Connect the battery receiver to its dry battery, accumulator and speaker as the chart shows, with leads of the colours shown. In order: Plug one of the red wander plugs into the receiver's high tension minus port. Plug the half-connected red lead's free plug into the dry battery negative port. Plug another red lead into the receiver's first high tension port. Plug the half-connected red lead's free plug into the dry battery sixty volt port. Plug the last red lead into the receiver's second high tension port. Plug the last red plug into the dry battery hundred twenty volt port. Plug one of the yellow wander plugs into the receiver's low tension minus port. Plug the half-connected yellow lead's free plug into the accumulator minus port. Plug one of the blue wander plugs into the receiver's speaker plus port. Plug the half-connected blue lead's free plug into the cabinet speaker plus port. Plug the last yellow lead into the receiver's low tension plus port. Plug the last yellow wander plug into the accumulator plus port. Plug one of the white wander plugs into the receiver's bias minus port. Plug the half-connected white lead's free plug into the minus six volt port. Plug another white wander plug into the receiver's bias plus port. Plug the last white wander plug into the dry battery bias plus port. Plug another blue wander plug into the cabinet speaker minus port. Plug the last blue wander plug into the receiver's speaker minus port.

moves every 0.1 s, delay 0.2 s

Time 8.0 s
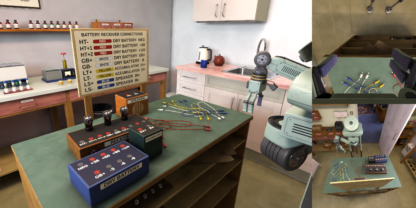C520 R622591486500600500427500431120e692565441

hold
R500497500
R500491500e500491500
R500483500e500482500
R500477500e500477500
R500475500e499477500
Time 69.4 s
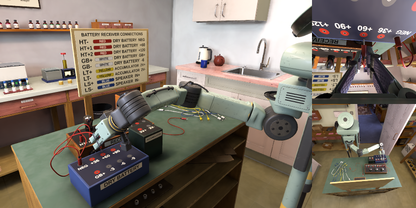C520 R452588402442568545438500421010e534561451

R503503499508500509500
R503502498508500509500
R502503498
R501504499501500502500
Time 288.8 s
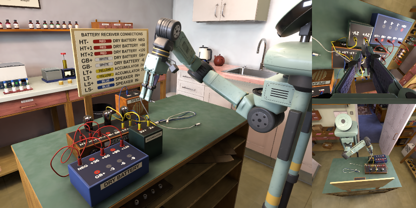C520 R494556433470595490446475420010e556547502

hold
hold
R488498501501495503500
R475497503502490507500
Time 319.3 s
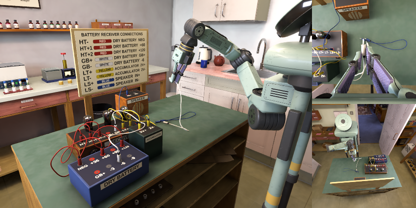C520 R526550491466592519586523546010e617534519

R515472497487530515500e520494494
R516470496486530516500e525491491
R516470495485529516500e525492491
R515471496483528516500e526495491
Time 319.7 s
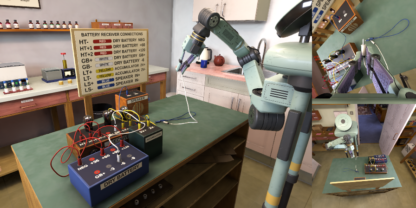C520 R533537489454586521588547497010e626532517

R515471496480526517500e526498492
R516471496479525517500e526501493
R515473496478523517500e525503494
R514475496477521517500e524506495
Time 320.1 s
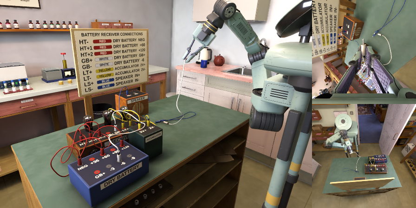C520 R539525487443580519567559455010e637530513

R515475496475521517500
R515475497474519516500e512513505
R515476496473518516500e509515507
R513479497473516515500e515513502
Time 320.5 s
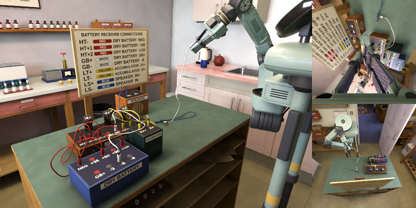C520 R545514486429569513532548418010e646534513

R512480496474514514500e518511498
R511483497477511512500e516509497
R508488498482507508500e513508498
R505491499487504506500
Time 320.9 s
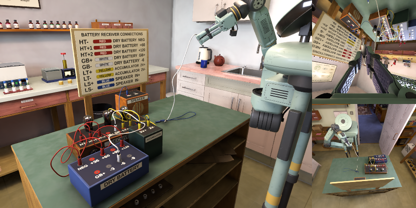C520 R551504484417556506503516401010e653539512

R503495499493502503500
R501499499498501501500
hold
hold
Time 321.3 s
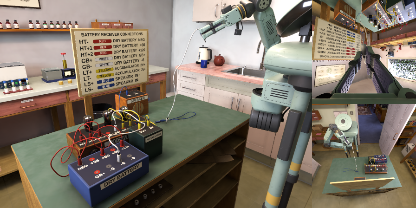C520 R553501483414550502497499400010e655540512

hold
hold
hold
R508495507
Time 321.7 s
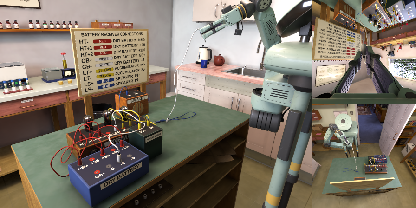C520 R553501483414550503497499400010e655540512

R515491513
R514490515499503498500
R505494513498506496500
R481507501498508495500e488486498
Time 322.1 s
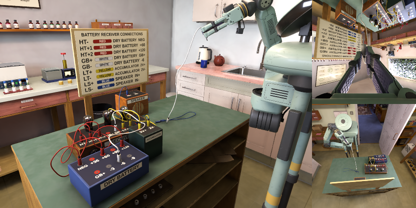C520 R557499487414550503496499400010e656541512

R459520488498509495500e475483503
R448527481498509495500e464482506
R447529480498510495500e452485510
R450529481498509496500e441491513
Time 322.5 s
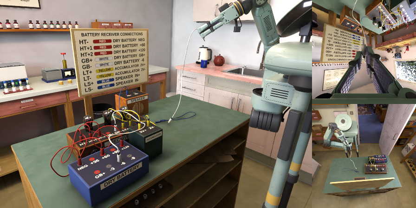C520 R543505485420558512482496402010e646533512

R450530481498509497500e432495513
R448531480498510497500e425498509
R449529480499510497500e424501503
R450529480499509497500e426504496
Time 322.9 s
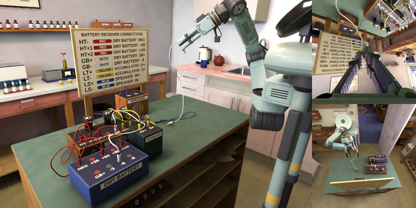C520 R521518477426564522467495406010e618531517

R449530480499510497500e430505490
R449531480499510498500e437504484
R450530480500510498500e443504480
R449530481500510498500e444506476
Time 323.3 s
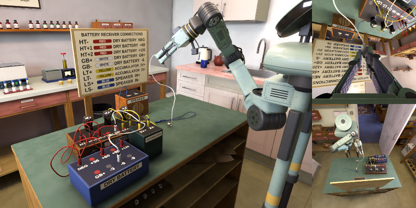C520 R502530469433567531455496411010e587532513

R450530481500510499500e446510474
R450531481500510499500
R449531481500510499500
R450530481500509499500
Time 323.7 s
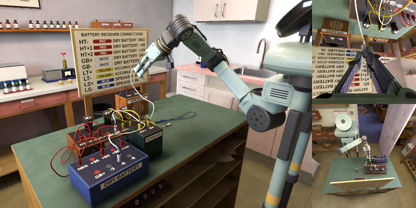C520 R477545459442569542440498420010e564535500

R449531481500509500500
R450532481501510500500e462513456
R453534482501510500500e465516455
R465543486502510501500e471522466
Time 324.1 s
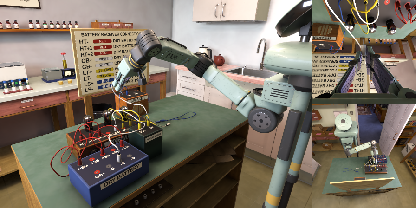C520 R458556452449570550429499429010e546539483

R481552491502509501505e479525481
R496550491501506501500e487523494
R505542489e493518501
R508532488
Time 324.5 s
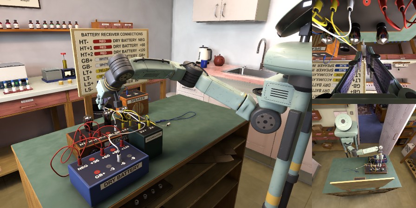C520 R445575447457568559420501440010e536549472

R507522491
R505512495
R501504499
hold
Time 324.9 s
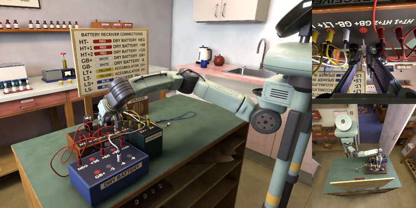C520 R448588442457568559419500441010e535553473

R500500499
hold
hold
R500502499504501503500
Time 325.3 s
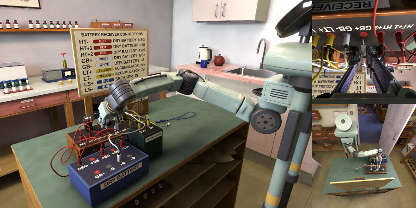C520 R448588442457568559419500441010e535553473

R501505499507501505500
R501506498506500504500
R501505499
R501504499
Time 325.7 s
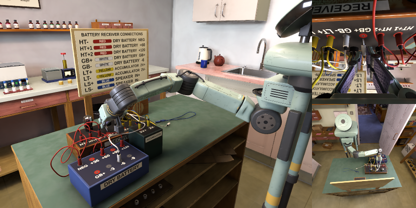C520 R449589441455563563419500442010e534554472

R502503498
R501504499
R500504501
hold
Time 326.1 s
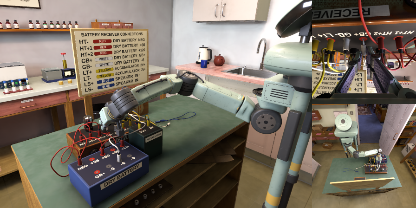C520 R449590441455562564418500442010e534554472

hold
R501501498
R503500496500500500500
R504499495497499498500e501496500
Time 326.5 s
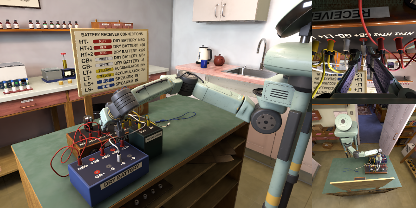C520 R449591441455562564418500442010e534555472

R504499495494499496500
R504499495491499493500
R504500495490500492500
R504500496489500491500
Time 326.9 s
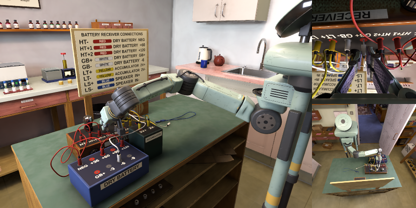C520 R450590439457567560419500442011e534554472

R503501496488500491500
R502501498488500491500
R502502498489499492490
R500506500492500494500e500502502
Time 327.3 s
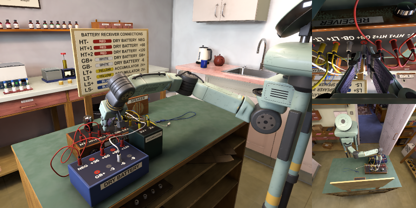C520 R452589438467582546419500442011e534556473

R499510501
R499509501
hold
hold
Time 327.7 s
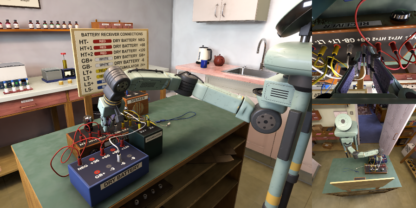C520 R452591438471587541418500442011e534556473

hold
hold
R499510502496500496500
R499514502493500494500
R499515501494499495500
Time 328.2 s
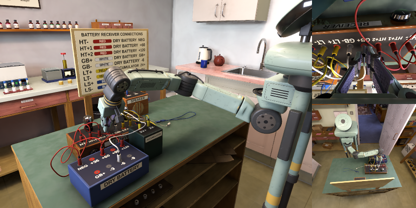C520 R451591438472588539418500442010e534557474

R499515501
R500513500
hold
hold
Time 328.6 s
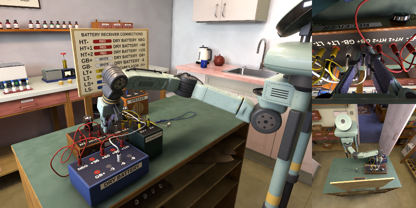C520 R451592438474590535419499442010e533558474

R500508500501500499500
R500504499502500500504
R500502499
R500499499501500500500
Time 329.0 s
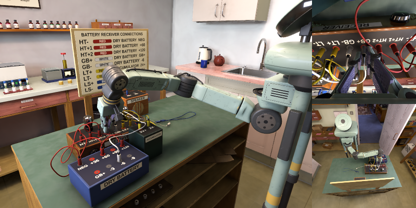C520 R451592438474590536419500442010e533558474

hold
hold
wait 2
R501499500500500500510
R501499500500500500508
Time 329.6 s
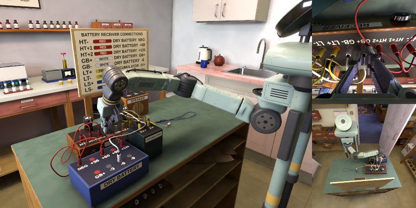C520 R451592438474589537419500442011e533558474

hold
hold
hold
hold
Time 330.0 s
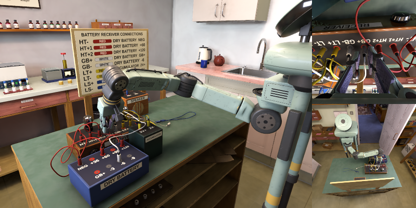C520 R451592438474589537419500442019e533558474

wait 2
R504491494500500500506
R509481486
R515472479e502483489
R518464475e503479485
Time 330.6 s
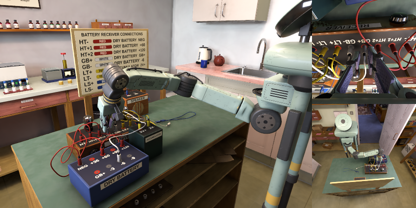C520 R454586434474589537419500442024e533556472

R516454477501498500500e504476482
R515448483502494501500e507473485
R518450498505484501500e515474505
R522457514508475502500e522477529
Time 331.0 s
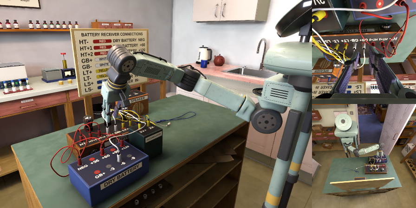C520 R462566426470588537423501436025e536545466

R531475530510472501500e529487551
R540492539511472498500e534497562
R545500544512472496500e539504564
R545502544511473494500e540509557
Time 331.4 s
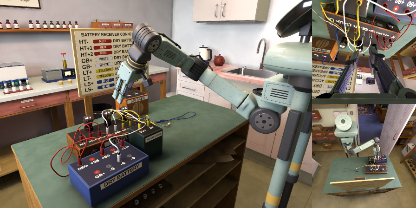C520 R477556439455582534457513411025e548539485

R545504544511473492500e541514552
R545506545511473490500e549509548
R543512544510474488500e551509542
R544519544510473486500e556512539
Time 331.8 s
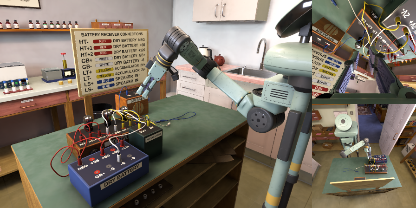C520 R494557456451582529492529405025e567543509

R541523542508473484500e558511532
R539527540507472483500e556513526
R532538533505471481500e547515520
R525549528503471479500e535518515
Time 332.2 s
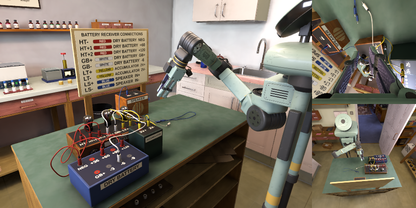C520 R512567474459589521539538416025e592549524

R519553523500471479500e524517510
R516551519498472479500e512519508
R513545515497475481500e506513505
R510539512496480484500e502509503
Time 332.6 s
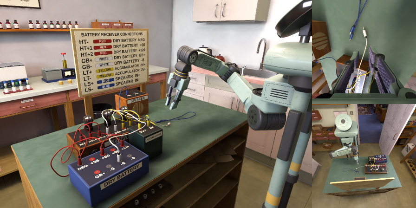C520 R521589485481598508580520443025e603557529

R506530508496485489500e497510502
R503524505497490492500e497505501
R501513502499495496500e499499500
hold
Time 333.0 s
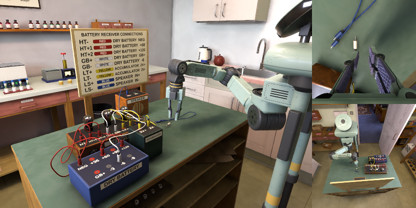C520 R524603489499600500593501464025e603560530

hold
hold
R487504506
R476507510500501500500
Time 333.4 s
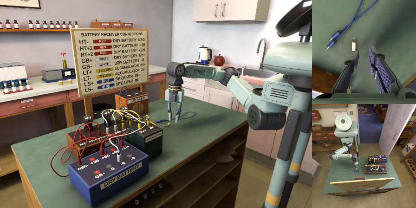C520 R524604489500600500594500465025e603560530

R481505508
hold
hold
hold
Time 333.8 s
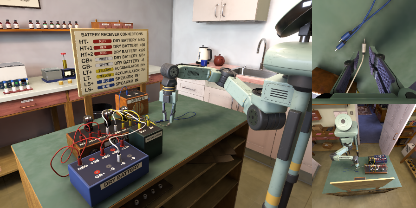C520 R517606492500600500594499465025e598561529

R499508497500504500493
R498514496500507501500e500501500
R499515497501505501500
R500513499
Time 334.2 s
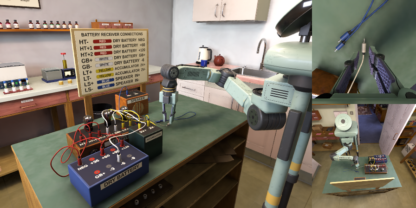C520 R517610491499600500591501459018e598562530

R500510499
R500505500
R500502500
hold
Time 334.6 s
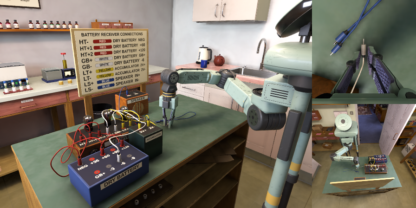C520 R517614490499600501591501458018e598563530

hold
R500500500500500500482
hold
hold
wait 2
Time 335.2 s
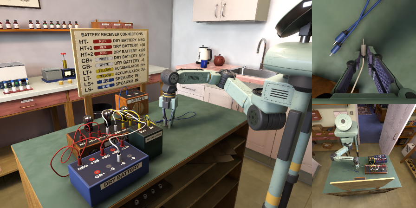C520 R517614490499600501591501458011e598564530

hold
hold
hold
R498488499498500501500
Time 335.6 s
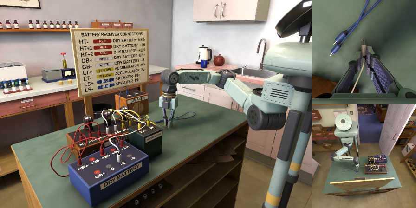C520 R517614490499600501591501458010e598564530

R495475499497500502500
R493463498497501504500e500487497
R490453495495502505500e499482495
R487445494493502507500e498484495
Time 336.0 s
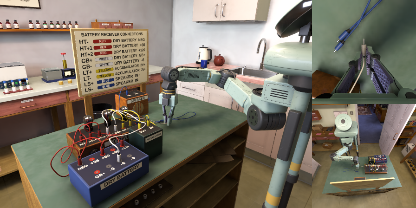C520 R516606490497600498591502458010e598561529

R485443493492503508500e496486495
R483442492491506509500e495485494
R480440490489509511500e496485494
R478442488488511513500e497486494
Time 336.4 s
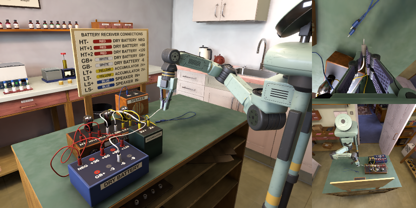C520 R510582487486598488588507453010e596553527

R476443487487514515500e498488495
R474444485486517515500e498489495
R473444483485518515500e492494495
R472445480485518515500e486497495
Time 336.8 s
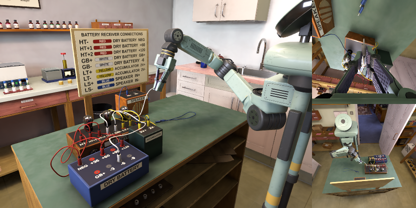C520 R500557482464590475576513436010e595547524

R472448479486517514500e485494493
R471449476487516514500e479494490
R470452475489516514500e472499489
R473460476491515513500e475497489
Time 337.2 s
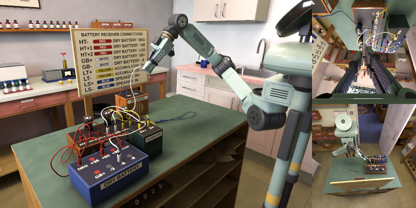C520 R486530471437572470551510415010e587545520

R476465478491514512500e476498488
R481473482493511510500e481499490
R485482487495507507500e485500492
R493491493498504504500e492501496
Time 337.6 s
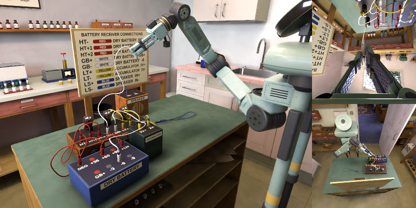C520 R477515463422558476534506406010e576543515

Re497501499
hold
hold
hold
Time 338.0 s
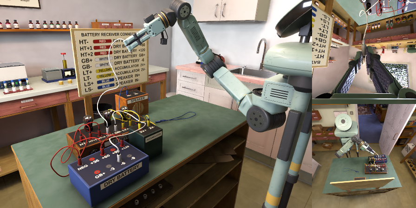C520 R475512460418553478528505404010e574543514

hold
hold
R499500498
R498501488
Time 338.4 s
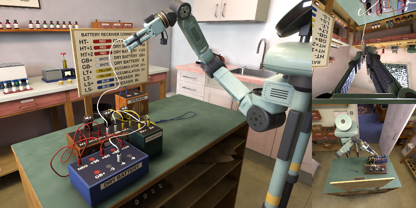C520 R474512460418553478528505404010e574543514

R497501476e486500491
R495501463e476501485
R493502452e466502477
R492503444500501499500e460501468
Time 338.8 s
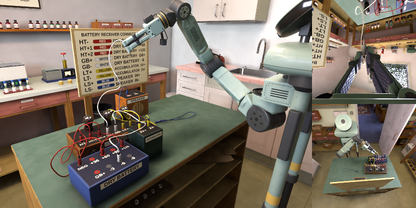C520 R473512451418553478528505404010e568543510

R491505439499503498500e457501460
R489515443499507497500e462500459
R488528449499510495500
R486538454499510495500
